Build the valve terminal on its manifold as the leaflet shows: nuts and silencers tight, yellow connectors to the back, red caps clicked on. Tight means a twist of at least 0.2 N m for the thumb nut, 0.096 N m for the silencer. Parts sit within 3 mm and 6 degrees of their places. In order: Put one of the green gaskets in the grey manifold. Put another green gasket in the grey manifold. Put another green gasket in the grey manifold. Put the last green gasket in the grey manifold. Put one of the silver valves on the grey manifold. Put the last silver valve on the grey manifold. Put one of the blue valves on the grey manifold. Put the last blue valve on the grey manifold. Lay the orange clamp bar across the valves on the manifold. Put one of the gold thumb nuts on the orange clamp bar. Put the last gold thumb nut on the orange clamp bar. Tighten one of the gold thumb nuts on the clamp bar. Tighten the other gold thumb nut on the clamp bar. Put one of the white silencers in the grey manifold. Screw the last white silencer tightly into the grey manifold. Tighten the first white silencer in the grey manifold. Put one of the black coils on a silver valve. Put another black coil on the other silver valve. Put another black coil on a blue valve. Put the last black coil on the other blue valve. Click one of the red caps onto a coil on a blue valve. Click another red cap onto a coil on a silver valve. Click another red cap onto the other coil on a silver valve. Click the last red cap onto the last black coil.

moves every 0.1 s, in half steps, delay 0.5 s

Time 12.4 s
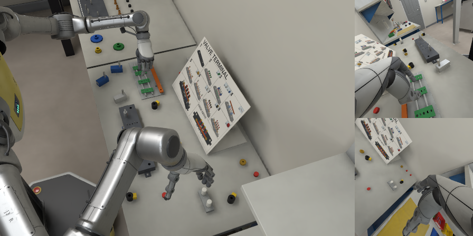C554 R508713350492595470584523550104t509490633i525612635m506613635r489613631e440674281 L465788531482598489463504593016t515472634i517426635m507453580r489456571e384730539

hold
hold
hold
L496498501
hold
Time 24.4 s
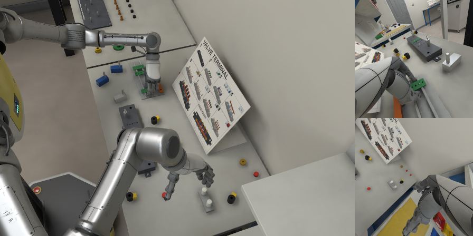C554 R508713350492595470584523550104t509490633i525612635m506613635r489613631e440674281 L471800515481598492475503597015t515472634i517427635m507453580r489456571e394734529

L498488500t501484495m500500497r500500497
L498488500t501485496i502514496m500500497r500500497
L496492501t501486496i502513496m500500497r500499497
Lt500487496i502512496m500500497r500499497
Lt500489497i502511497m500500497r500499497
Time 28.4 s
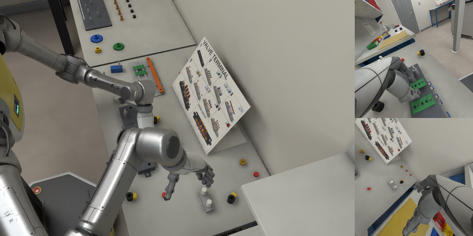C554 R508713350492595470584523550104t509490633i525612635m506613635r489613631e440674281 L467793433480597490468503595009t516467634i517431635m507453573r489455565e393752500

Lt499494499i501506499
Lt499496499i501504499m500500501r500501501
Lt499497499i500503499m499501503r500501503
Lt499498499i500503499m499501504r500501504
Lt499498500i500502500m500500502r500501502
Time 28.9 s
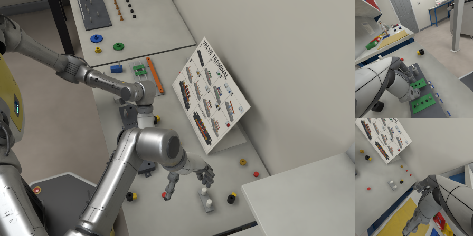C554 R508713350492595470584523550104t509490633i525612635m506613635r489613631e440674281 L467793433480597491469503595009t516467634i517431635m507452569r489454561e393752500

Lt500499500i500501500m501499499r500500499
L498496502t500499500i501500500m501500498r500499497
Lt500501500i500499500m500500498
hold
Lt500502500i500499500
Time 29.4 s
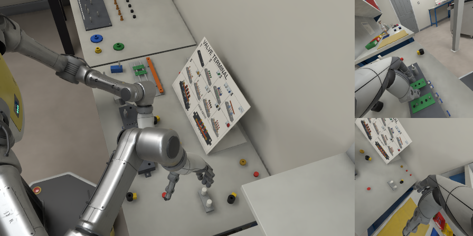C554 R508713350492595470584523550104t509490633i525612635m506613635r489613631e440674281 L467794433480597491469503595010t516468634i517431635m507452572r489455564e393752500

Lt500502500i500498500
L498490500t500502500m500500502r500501502
L497482505m500501506r500501505
L497472521m500501508r500501506
L496466541m500502505r500501506
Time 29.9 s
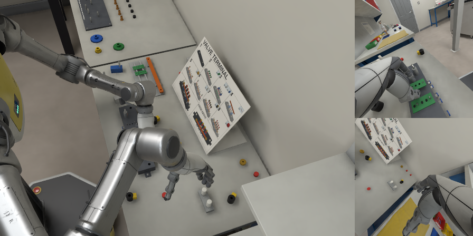C554 R508713350492595470584523550104t509490633i525612635m506613635r489613631e440674281 L467794434480597491469503595012t515469634i517429636m507452569r489454561e393752500

L495466574i499500500m499501503r500501505
L493470598m499500502
L494476614
L494482616m500499502
L494488618500500500500
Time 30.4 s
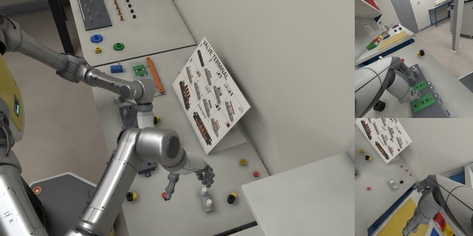C554 R508713350492595470584523550104t509490633i525612635m506613635r489613631e440674281 L467790435480598491469503595015t515471634i517427636m507453575r489455566e393751501

L494490618e480478552
L494492618
L494494618500500500500
L494496618
L494498618
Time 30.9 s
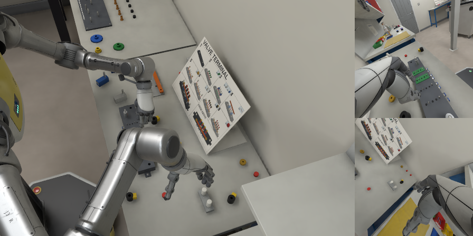C554 R508713350492595470584523550104t509490633i525612635m506613635r489613631e440674281 L465783462480598491469503595015t515471634i516427636m507454579r489456571e387745520

L496500618
L494504618
L494508616
L494510616
L494514616
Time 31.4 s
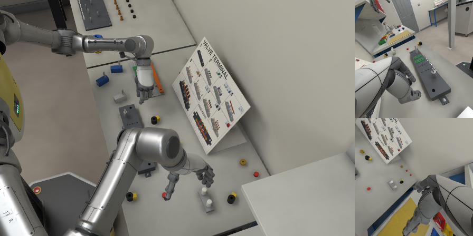C554 R508713350492595470584523550104t509490633i525612635m506613635r489613631e440674281 L464782493481598490468504595015t515471634i516427636m507453580r489456571e382739532

L495520612502498498500
L495530596
L496536576
L497534545
L497528519
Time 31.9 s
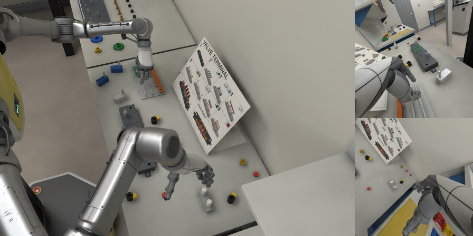C554 R508713350492595470584523550104t509490633i525612635m506613635r489613631e440674281 L463784520481598490468504595015t515471634i516427636m507453580r489456571e382732539

L498516502
hold
hold
hold
L496508501
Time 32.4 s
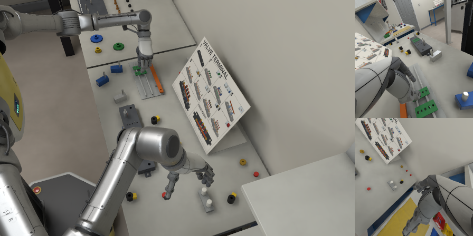C554 R508713350492595470584523550104t509490633i525612635m506613635r489613631e440674281 L462792543482598489467504594015t515471634i516427636m507453580r489456571e389726540

L494516501500502500500
L494524499
L496524499
L496520499
L498514500
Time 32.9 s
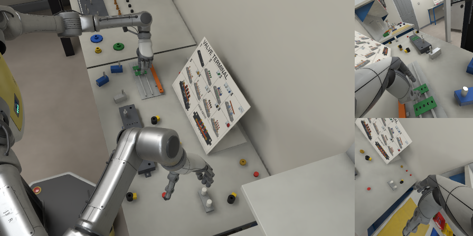C554 R508713350492595470584523550104t509490633i525612635m506613635r489613631e440674281 L462794543482598490467504594015t515471634i516427636m507453580r489456571e389727540

hold
L498502498
hold
L498502498500500500500t500501500
Lt500499500i500504499
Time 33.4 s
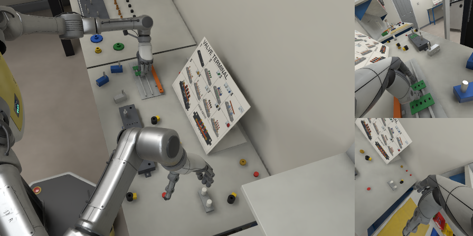C554 R508713350492595470584523550104t509490633i525612635m506613635r489613631e440674281 L461799543481598490468504595015t515471634i516427636m507453580r489456571e391727538

L498500498t500498500
L498498498t501488497i502513496m500500499r500500499
Lt502477493i504522493m500500497r500500497
Lt502476492i504523492m500500496
Lt502478492i503521492r500500497
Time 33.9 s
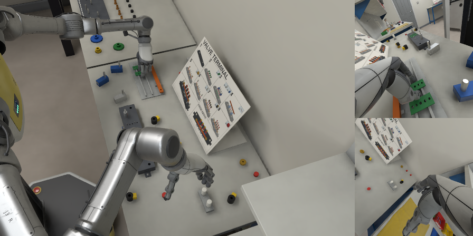C554 R508713350492595470584523550104t509490633i525612635m506613635r489613631e440674281 L461800544481598491468503595015t515471634i516427636m507453580r489456571e391727538

L496496501t502478493i502520493m500500497r500500497
L496492501t502481494i502517494m500500497r500500497
L498488500t501483495i502516495m500500497r500499497
L498488500t501486496i502513496m500500497r500499497
L498488500t501489497i501510497m500500497r500499497
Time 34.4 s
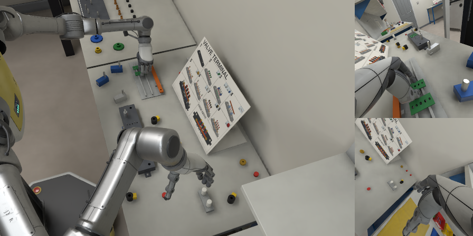C554 R508713350492595470584523550104t509490633i525612635m506613635r489613631e440674281 L461800543481598491468503595008t516467634i518433635m507453576r489456568e391727538

L496492499t500491498i501509498m500500497r500499497
Lt501492498i501507498m500499497
Lt500493498r500499499
Lt500494498i501505498m500499499
L498496498t500495499
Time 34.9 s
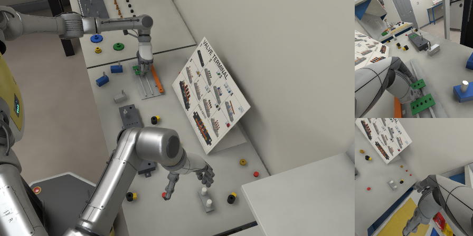C554 R508713350492595470584523550104t509490633i525612635m506613635r489613631e440674281 L461798544481598490468503595009t516468634i517433635m507453571r489455563e390727538

L497482496t501492498i501507498
L498464488t501488497i502512497
L496446460t501485496i502514496
L495438432t501484495i502515495
L494442410t501484495i502515495
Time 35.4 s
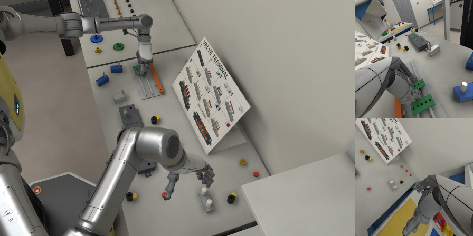C554 R508713350492595470584523550104t509490633i525612635m506613635r489613631e440674281 L461798544481598490468503595010t516468634i517432635m507452568r489454561e390727539

L494452396t501485496
L495464389t501486496
L497474387t501486496i502514496
L494480386496498501500t501487496i502513496
L494484386t501488497i501512496
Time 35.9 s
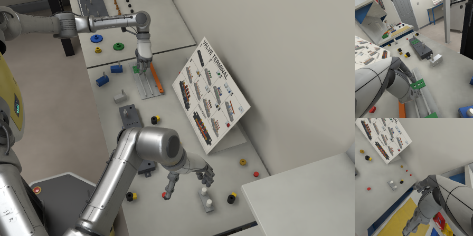C554 R508713350491595470584523550104t509490633i525612635m506613635r489613631e440674281 L461786534482598491468503595009t516467633i517433635m507452568r489454561e383729541

L494488384t501489497
L494494384t501489497i502511497
L494500386t501489497i502510497
L494506386t501489497
L494512386t501490498i501510497
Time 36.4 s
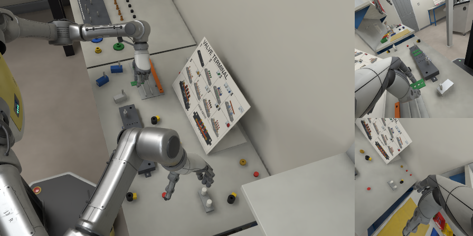C554 R508713350491595470584523550104t509490633i525612635m506613635r489613631e440674281 L461778502482598491468503595009t516467634i517432635m507452568r489454561e378737536

L493520390
L495534402498498500500
L495544418t501490498i501509498
L496546446t501492498i501508498
L496540474500500498500t501493498i501507498
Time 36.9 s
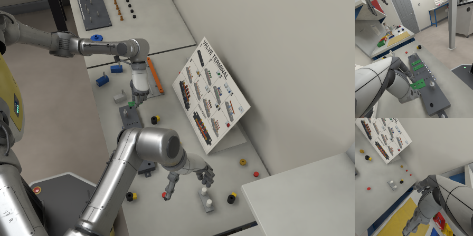C554 R508713350492595470584523550104t509490633i525612635m506613635r489613631e440674281 L460779472481598490468503595010t516468634i517432635m507452568r489454561e382745525

L495528493t501496499i501505499
L496514501t500497499i500503499m500500502r500501502
L498506502m500500503r500501503
L498504500m500501504
L498502500t501494499i501506499
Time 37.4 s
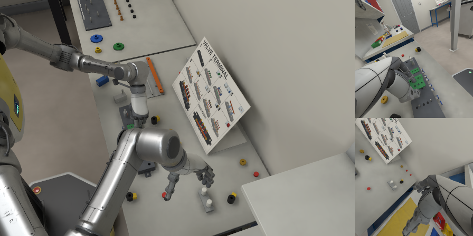C554 R508713350492595470584523550104t509490633i525612635m506613635r489613631e440674281 L460790453480598490467503594010t516468634i516432635m507452568r489454561e383751514

Lt501490498i502511497m500499500r500500499
Lt501489497i502512496m500499498r500499498
Lt501490498i502511497m500499497
Lt501492498i501508498r500499498
L496498501500502500500t501492498m500500498
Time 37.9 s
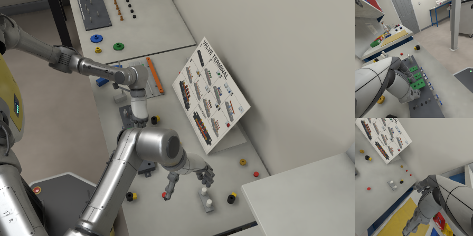C554 R508713350492595470584523550104t509490633i525612635m506613635r489613631e440674281 L460793453481598490467504594010t516468634i516431635m507453572r489455563e383752514

Lt501493498i501507498m500500499
L498500502500502500500t500494499i500506499m500500501r500500501
L498504502t500495499i500505499r500501502
L498504502m500501502r500501502e503502491
L496504501t501497499i501504499m500501503r500501502
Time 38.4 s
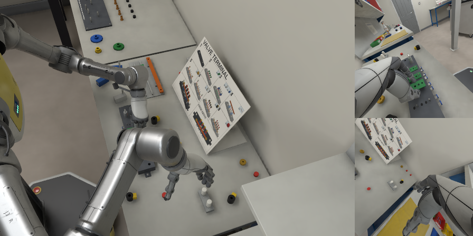C554 R508713350492595470584523550104t509490633i525612635m506613635r489613631e440674281 L460792453481598490467504594010t516468634i517432635m507452568r489453561e383751514

Li500503499m500501504r500501503
Lt500498499m500500504r500501503
Lt500498500m499500503r500501503
Lt501495499i501506499
Lm500499500r500500499
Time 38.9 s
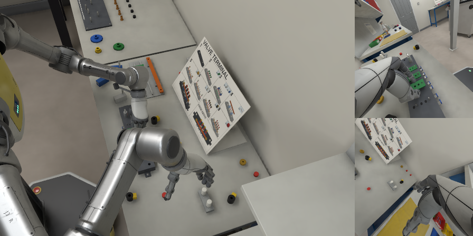C554 R508713350492595470584523550104t509490633i525612635m506613635r489613631e440674281 L460793453481598490468504595010t515468634i516432635m507453570r489454563e383752513

Lt500498500i500502500m501500499r500500499
L498498502t500501500i500499500
Lt500501500
Lt500501500i500499500
L498498500t500502500i500499500
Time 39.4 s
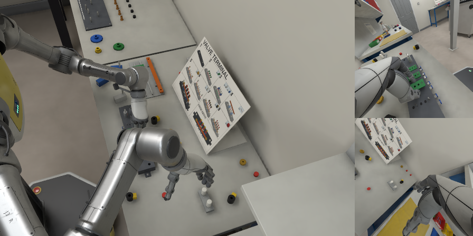C554 R508713350492595470584523550104t509490633i525612635m506613635r489613631e440674281 L460794453481598490468504595010t515468634i517432635m507453574r489456566e383752513

L498496500t500503500i500497500
L498490500
L496480503i500497500m499500502r500500502
L492460513m499501504r500501504
L487444530502500498500r500501504
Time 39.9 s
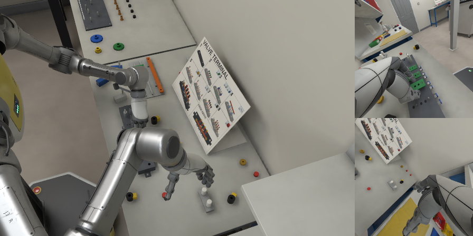C554 R508713350492595470584523550104t509490633i525612635m506613635r489613631e440674281 L460794453481598490468503595012t515470634i517430636m508453573r489456565e383752513

L476436556503500495500m500500502r500500503
L468436578503500493500m500500502r500500502
L462444593503500493500m500500502
L461452599503500493500m500499502e455476560
L460458604505502493500e450474558
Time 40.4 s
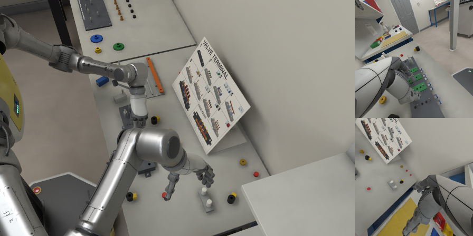C554 R508713350491595470584523550104t509490633i525612635m506613635r489613631e440674281 L458786456482598491468503595016t515472634i517426636m507454577r489457569e382750516

L460464604505502493500m500499501
L460468605505500493500
L458474608505500491500m500500501
L456480608505500491500
L456486606505500493500e437468538
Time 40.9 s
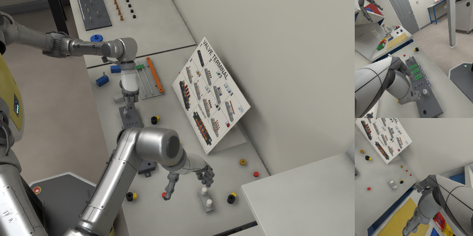C554 R508713350492595470584523550104t509490633i525612635m506613635r489613631e440674281 L450772479489599494468502595017t515473634i517426636m507453579r489457571e370744532

L462498595503500493500e445476527
L470508580503500495500e454482517
L480518552504500497500
L488520526
L495512509
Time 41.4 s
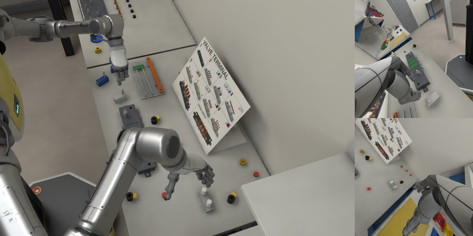C554 R508713350492595470584523550104t509490633i525612635m506613635r489613631e440674281 L440766503497600498468501595017t515473634i517426636m507453580r489457571e356737544

hold
L498500498
hold
hold
hold
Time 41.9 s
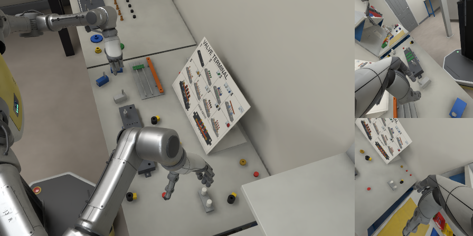C554 R508713350492595470584523550104t509490633i525612635m506613635r489613631e440674281 L435770518500600500468500595017t515473634i517426636m507453580r489457571e345733547

B504500500
B514500500
B527500499
B537501499
B540501499
B536500499
L494496499 B524500499
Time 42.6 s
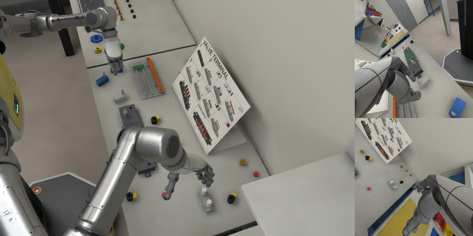C554 R508713350492595470584523550104t509490633i525612635m506613635r489613631e440674281 L435770518500600500468500595017t515473634i517426636m507453580r489457571e345733547

hold
hold
hold
hold
hold
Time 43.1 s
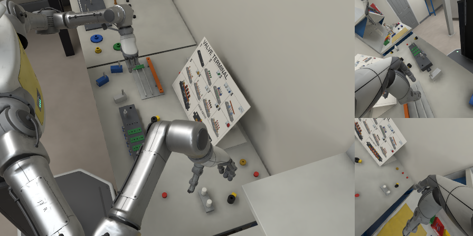C554 R527714356491595470584524549104t509490633i525612635m506613635r489613631e458674287 L454771524499600500469500595017t515473634i517426636m507453580r489457571e364733554

hold
hold
L494496499500500498500
hold
hold
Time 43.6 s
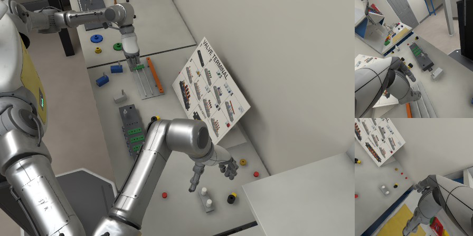C554 R525712355492595470584522549104t509490633i525612635m506613635r489613631e458674287 L453769524500600500469500595017t515473634i517426636m507453580r489457571e364733554

L501490504
L502484510498500502500
L504496528497500505500
L507518547495500509500
L511540569494500513500
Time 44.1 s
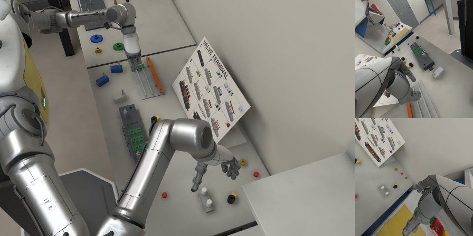C554 R526713356492595470584523549104t509490633i525612635m506613635r489613631e458674287 L454770524500600500469500595017t515473634i517426636m507453580r489457571e364733554

L513558581492500515500
L515568583494500515500
L514572579494498515500
L510568565496498513500
L508560549497500509500
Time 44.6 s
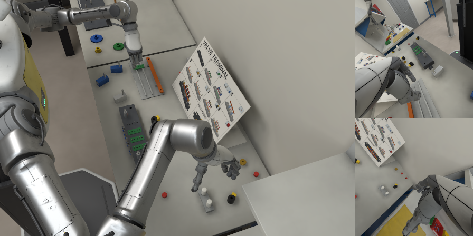C554 R526713356492595470584523549104t509490633i525612635m506613635r489613631e458674287 L455771531496600497469501595017t515473634i517426636m507453580r489457571e368731556

L505544530
L500530514502500502500
L498514502
hold
hold
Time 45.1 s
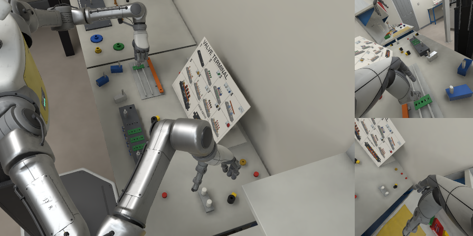C554 R527713356492595470584523549104t509490633i525612635m506613635r489613631e458674287 L458787549483598490467504594017t515473634i517426636m507453580r489457571e379730555

hold
L494506503
L491516505
L493522505
L494524503
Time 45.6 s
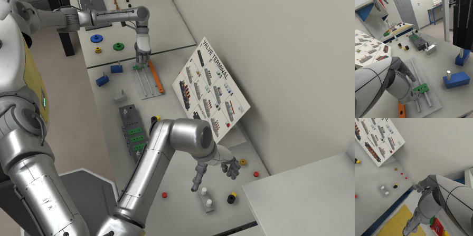C554 R526713356491595470584523549104t509490633i525612635m506613635r489613631e458674287 L458794553481598490468504595017t515473634i517426636m507453580r489457571e384731553

L496520501
L498514498
L500506498
hold
hold
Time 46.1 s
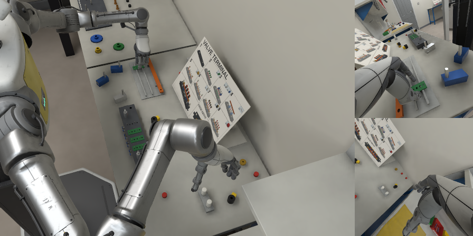C554 R526713356491595470584523549104t509490633i525612635m506613635r489613631e458674287 L458798555481598490468504595017t515473634i517426636m507453580r489457571e384732552

hold
L498500498t501497500i500504500
L498498498t501496500i500505500
Lt500498500i499502500
Lt501491498i501509497m500500499r500500499
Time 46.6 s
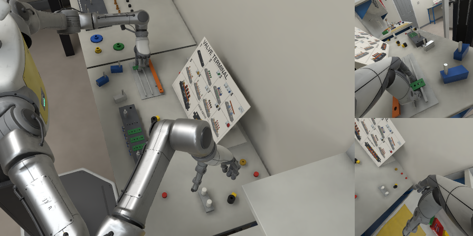C554 R526713356491595470584523549104t509490633i525612635m506613635r489613631e458674287 L457800555481598490467503594017t515473634i517426636m507453580r489457571e385732552

Lt501483495i502518494m500500497r500500497
Lt502481495i503519494m500500496
L498494500t502479493i504520493r500500497
L498490500t501480494i503518494m500500497r500500497
L498486500t501483495i502516495m500500497r500500497
L498488498t501486496i501514496m500500497r500499497
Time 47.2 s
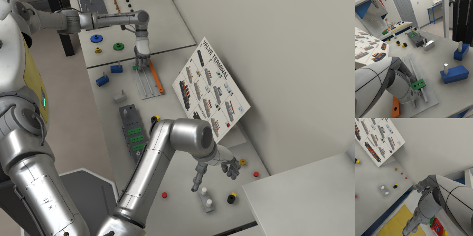C554 R527713356491595470584523549104t509490633i525612635m506613635r489613631e458674287 L457800554481598490468503595009t516468634i517432635m507453580r489457570e385732552

L498492498t501488497i501511497m500500497r500499497
Lt501491497i501509497m500500497r500499497
L498498500t500494498i501506498m500500497r500499497
Lt500496499i500504499m500499497
L498496498t500494499i500506499m500499499r500499500
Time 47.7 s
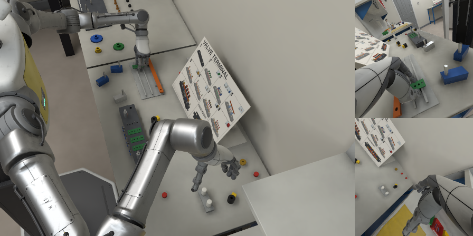C554 R527713356491595470584523549104t509490633i525612635m506613635r489613631e458674287 L457799555481598490468503595008t516467634i517433635m507453575r489457566e384732552

L497486494t501491498i501509498m500499499r500499500
L498474484t501491498
L498460460t500492499i501508498
L498452434t500494499i501506498
L495452414500498500500t500496499i501505499m500500501r500500501
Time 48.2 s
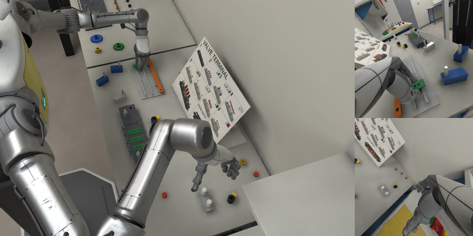C554 R526713356491595470584523549104t509490633i525612635m506613635r489613631e458674287 L457798554481598490468503595010t516468634i517432635m507453570r489455561e384732553

L495458404i500503499m500501503r500501502
L496464397t500497499m500501504r500501503
L498466397t500498500i500502500m499501504r500501504
L496470395m499500504
L496474395t500496499i501505499
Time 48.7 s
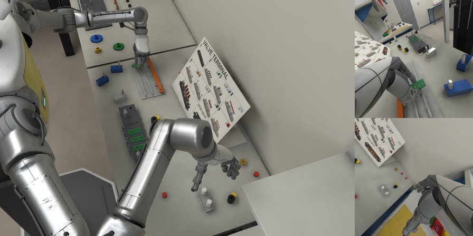C554 R526713356491595470584523549104t509490633i525612635m506613635r489613631e458674287 L457790547481598491468503595010t515468634i516432635m507452569r489454561e379732553

L496478395498498500500
L494480396i500504499r500501501e511532468
L495484393t500497499m500500501r500501502
L495490393t500498500m500500502
L495494393i500503499
